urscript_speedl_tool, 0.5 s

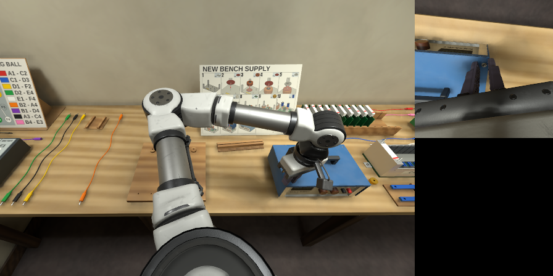R 254 503 277, -1 100 0, -95 -1 -32, 16. Base. Head 0 48. Camera 613, 0 74 67, 100 0 0

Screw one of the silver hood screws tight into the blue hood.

speedl(in_tool([0.001, 0.000, 0.000, -0.01, -0.01, -2.02]), a=5)
rq_move(217)
set_base([0.000, 0.000, 0.000])
set_head([0.00, 0.00])
